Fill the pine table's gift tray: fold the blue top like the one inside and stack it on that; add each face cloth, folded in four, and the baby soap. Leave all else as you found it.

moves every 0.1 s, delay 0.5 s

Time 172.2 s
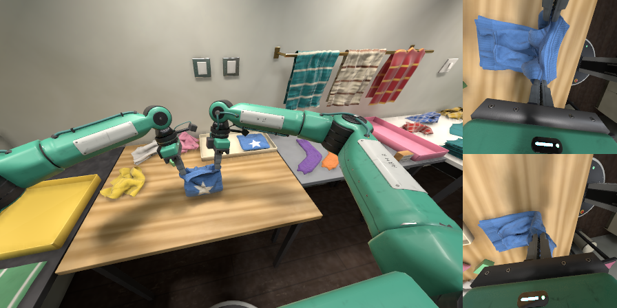C539 R486605359488596475532480407003e580557342 L456605351522596484520480404003e376560298 E488538

R496511515495502497500 L496511515494499499500
R496512513496502498500 L496513513495499499500
R497513511497501499500 L497514511497499500500
R497515510497500499500 L497515510497500500500
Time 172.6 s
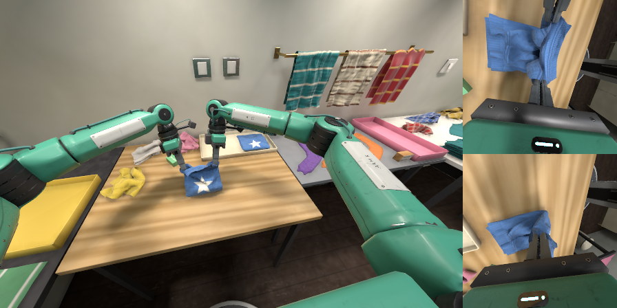C539 R483609370491593466528469409003e570559343 L453609362524594475522469408003e383561302 E488538

R498517510497500499500 L497517510497500499500
R498518510497500499500 L498518510497500499500
R498517509497500499500 L497517508497500500500
R498516507497500499500 L498516506497500500500
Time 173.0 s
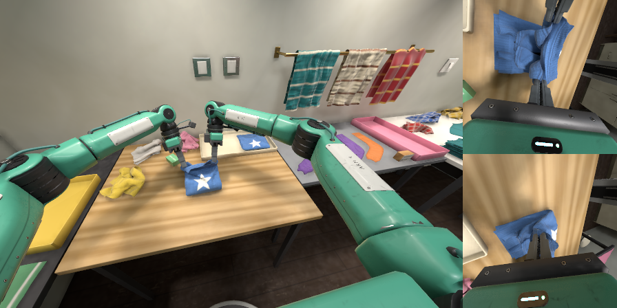C539 R481613376493591459524462411003e560562343 L451613369527591467523461411003e390565306 E488538

R499514506497500499500 L498514506497500499500
R499511504497500499500 L499511505497500499500
R499507502498500499500 L500508502497500500500
R500503500499500499500 L500504500
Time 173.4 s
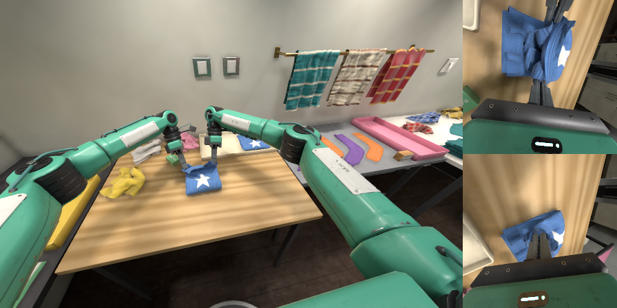C539 R480621382494588453523456413003e551567343 L450621374528588462523456413003e397569309 E488538

L500500499
hold
hold
hold
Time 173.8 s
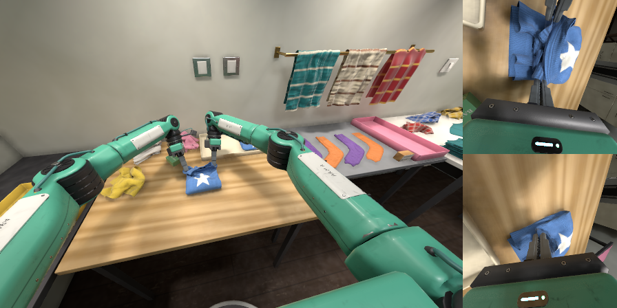C539 R479627385495586449523452415003e540570341 L449627377529586459522452415003e404572312 E488538

hold
hold
R502499497
hold
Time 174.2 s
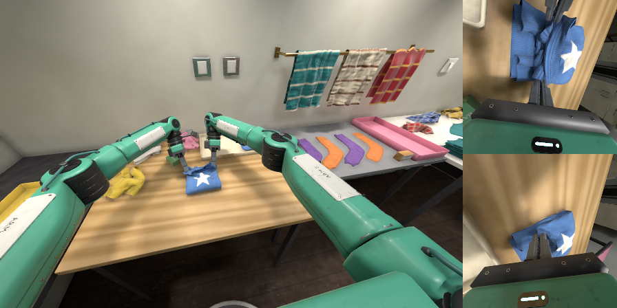C539 R479629386496585448522450416003e537571340 L449629378529586457522450416003e406573312 E488538

hold
hold
L500499498
hold
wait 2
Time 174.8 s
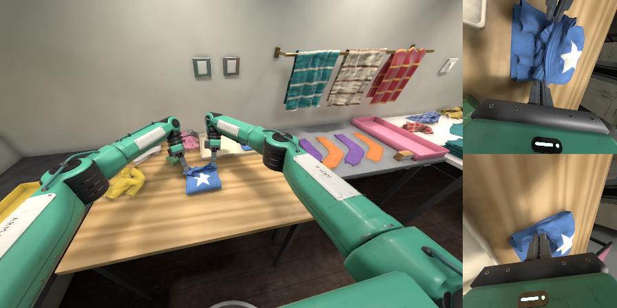C539 R479629386496585448522450416003e538571340 L449629378529586457522450416003e406573312 E488538

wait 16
R501499498500500500510 L501499498500500500510
R501499498500500500506 L501499499500500500507e507498502
Le507497502
R501499498 L500498499500500500497
L500499498
L501499498500500500505
